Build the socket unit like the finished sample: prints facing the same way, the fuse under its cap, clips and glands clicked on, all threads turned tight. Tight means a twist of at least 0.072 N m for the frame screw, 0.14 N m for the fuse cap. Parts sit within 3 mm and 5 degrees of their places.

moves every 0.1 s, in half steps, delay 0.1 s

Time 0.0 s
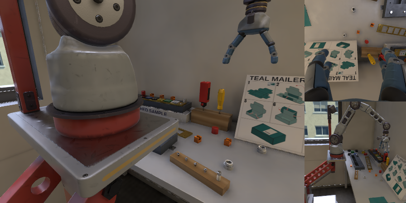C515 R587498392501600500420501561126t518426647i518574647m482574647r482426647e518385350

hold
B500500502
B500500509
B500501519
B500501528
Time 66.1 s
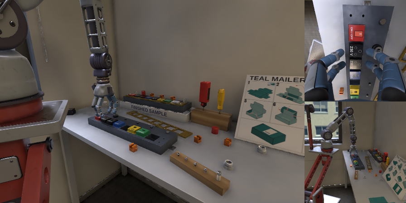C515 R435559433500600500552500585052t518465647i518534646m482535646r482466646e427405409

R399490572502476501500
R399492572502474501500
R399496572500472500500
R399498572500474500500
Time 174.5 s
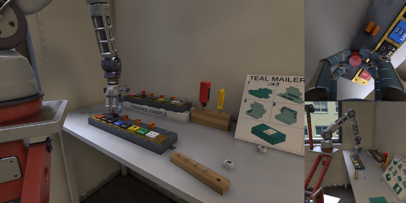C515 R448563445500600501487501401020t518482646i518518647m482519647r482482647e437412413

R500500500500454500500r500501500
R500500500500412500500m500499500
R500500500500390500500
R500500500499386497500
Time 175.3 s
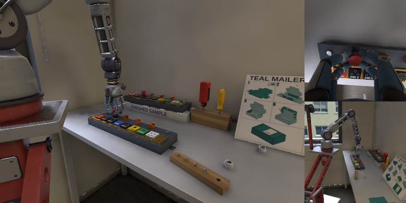C515 R448563445501600501595500469018t518483647i518517647m482517647r482483647e437412413

R500500500500386500500
R500500500500386500500
R500500500498386499500
R500500500498386499500
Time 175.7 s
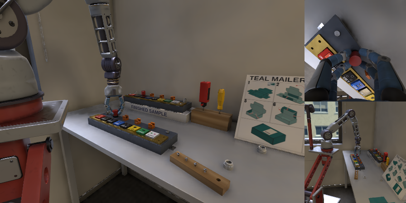C515 R448563445500600501587499550018t518483647i518517647m482517647r482483647e437412413

R500500500500386500500
R500500500500386500500
R500500500500386500500
R500500500500386500500
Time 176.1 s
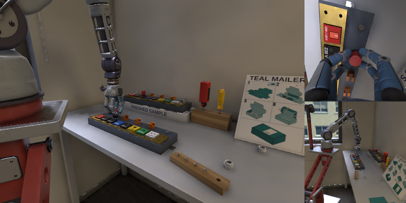C515 R447563445500600501521499598018t518483647i518517647m482517647r482483647e437412413

R500500500500386500500
R500500500501386498500
R500500500501386498500
R500500500498386499500
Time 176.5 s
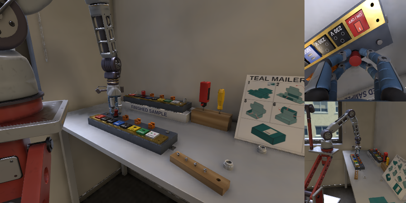C515 R448563445501600502441499581018t518483647i518517647m482517647r482483647e437412413

R500500500498386499500
R500500500500384500500
R500500500500384500500
R500500500500386500500
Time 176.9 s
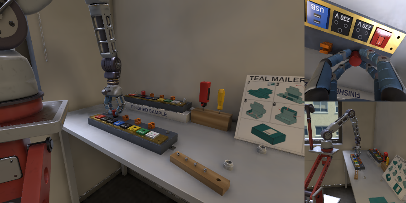C515 R448563445500600501400500509018t518483647i518517647m482517647r482483647e437412413

R500500500501386498500
R500500500501386498500
R500500500498386499500
R500500500498394499500t500502500i500498500m500498500r500502500
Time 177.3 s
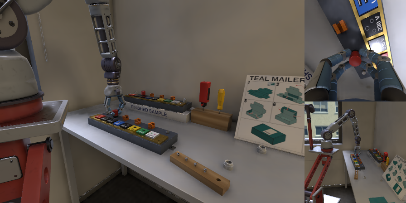C515 R448563445500600501427501432018t518483647i518517647m482517647r482483647e437412413

R500500500500432500500t500505500i500495500m500494500r500505500
Ri500495500r500505500
Rt500505500i500495500m500494500r500505500
Rt500505500i500495500m500494500r500505500
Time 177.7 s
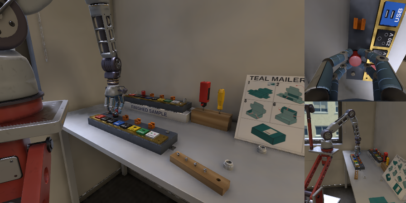C515 R448563445500600501451501413008t518488647i518513647m482512647r482487647e437412413

Rt500501499i500499499m500498499r500501499
Rt500505497i500492496m500491496r500508496
Rt500510495i500485493m500484492r500515493
Rt500512495i500484493m500483492r500517493
Rt500508497i500488495m500487494r500513495
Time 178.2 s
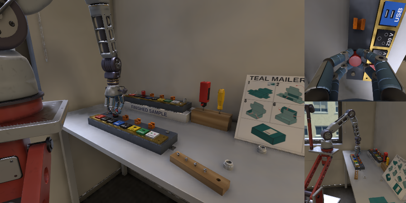C515 R447564445500600501450501413001t519491646i518509645m482509646r482491646e437413413

Rt500507497m500488495r500512495
Ri500488495
Rt499507497
R500498500500506500500
R500498500500546500500
R500500500500590500500
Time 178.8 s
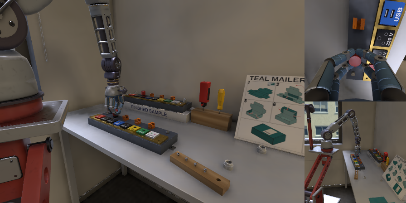C515 R447564445500600501446501416000t519493645i518508645m482508646r482492646e437413413

R502500501500610500500
R502498501500614500500t499507497i500487494m500487494r500513494
R501500498500614500500t499509496i500485493m500485493r500515493
R501500498500614500500t499510495i500483492m500483491r500517492
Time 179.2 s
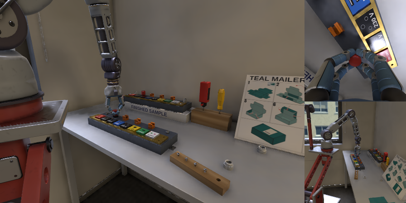C515 R447564445501600501402501481000t519493645i518508645m482508646r482492645e437413413

R501498498500614500500t499510495i500482491m500482491r500518491
R501500498502614501500
R500500500502614501500
R500498500499616502500
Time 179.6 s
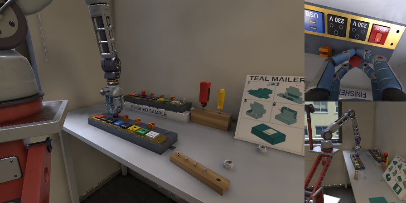C515 R448564445501600502420500560000t519494645i518508645m482507646r482493645e437413413

R501498498499616502500
R501498498500614500500
R501498498500614500500
R500498500502614501500
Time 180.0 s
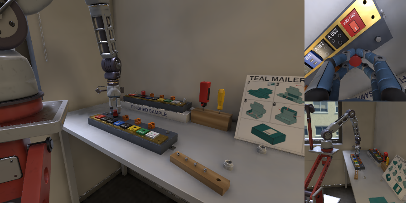C515 R448564445501600501492499600000t519494645i518508645m482506645r482493645e437413413

R500498500502614501500
R501498498500614500500
R500498500500614500500
R500498500500614500500
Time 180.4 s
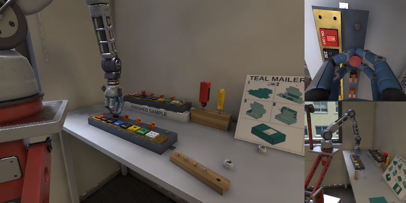C515 R448564445501600501569499573000t519494645i518507645m482506645r482493645e437413413

R500498500502616501500
R500498500502616501500
R500498500500614500500
R500498500500614500500
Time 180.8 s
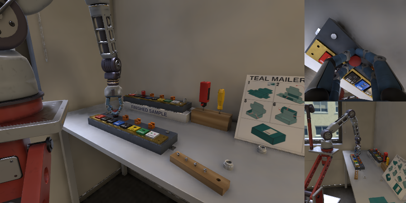C515 R448564445501600501600499497000t519494645i518507645m482506645r482493645e437413413

R500498500502614501500
R500498500502614501500
R500498500500614500500t499508496i500485493m500486493r500514493
R500498500500614500500t499507497i500487494m500488494r500512494
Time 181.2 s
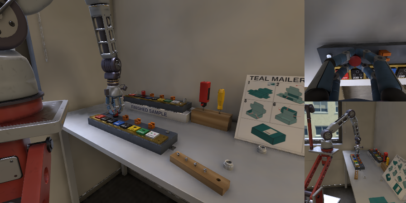C515 R448564444501600501564501423000t519494645i518507645m482506645r482493645e437413413

R500498500502614501500t499508496i500485493m500486493r500514493
R500498500502608501500t499509496r500515493
R500498500500568500500t499504497i500490495m500491495r500509495
R502496501500518500500t499496500i500501499m500503499r500498499
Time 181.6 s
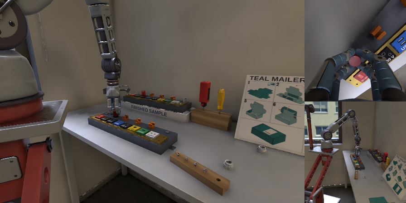C515 R447564444501600502491502400000t519494645i518507645m482506645r482493645e437413413

R502496501500460500500t499490501i500509501m500510501r500491501
R502496501500414500500t499490502i500509501m500511501r500491501
R500496500498392499500t499491502i500509501m500511502r500491502
R500500500498390499500t500497501i500504501m500505501
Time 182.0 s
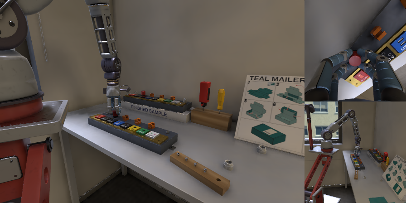C515 R448564445500600501528501404016t518484646i518515646m482515646r482485646e437413413

R500500500500390500500i500501500m500501500r500499500
R501500498500390500500t500501500i500499500m500499500
R498500499500392500500
R500500500500392500500
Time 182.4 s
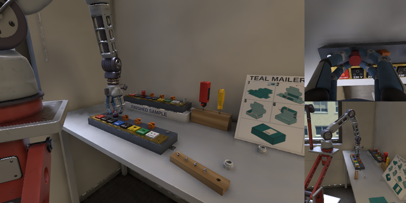C515 R448564445500600501589500454019t518482647i518518647m482518647r482483646e437413413

R500500500500390500500
R500500500500390500500
R500500500500390500500
R500500500501398498500t500502500i500498500m500498500r500501500
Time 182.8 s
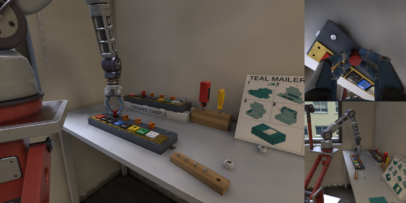C515 R447564445500600501595500533018t518483647i518517647m482517647r482483646e437413413

R500500500501436498500t500506500i500495500m500495500r500505500
R500500500500476500500m500495500
Rt500506500i500495500m500495500r500505500
Rt500506500i500495500m500495500r500505500
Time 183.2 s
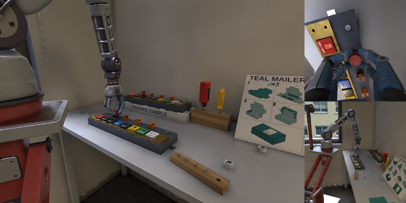C515 R448564445500600501575499566009t518488647i518513647m482513647r482487646e437413413

Rt500501499i500495500m500495500r500505500
Ri500494500m500499500r500505500
Rt500499499i500494499r500506499
Rt500502500i500497499m500497499r500502499
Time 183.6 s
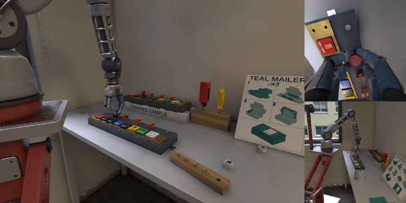C515 R448564445500600501575499566005t518488647i518510648m482511647r482490647e437413413

Rt500507498i500491496m500490496r500509496
Rt500512495i500484492m500482492r500516492
Rt500514493i500479489m500480490r500521489
hold
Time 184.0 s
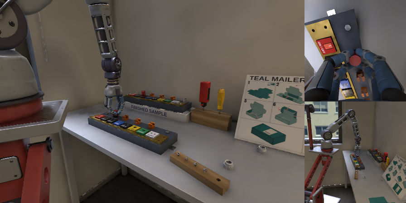C515 R448564445500600501575499566000t519492646i518508646m482507646r482492646e437413413

Ri500480490m500481491
hold
Rm500482491
hold
R498498499500504500500
R498498499500522500500
R498500499500542500500
R498500499500552500500
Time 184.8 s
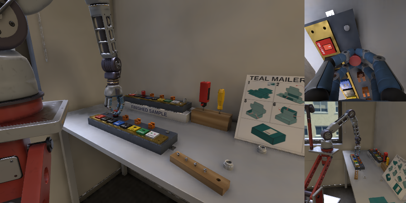C515 R448564445501600501582499558000t519492646i518507646m482507646r482493646e437413413

R498498499500556500500
R498498499499556502500
R500498500499556502500
R500498500500556500500
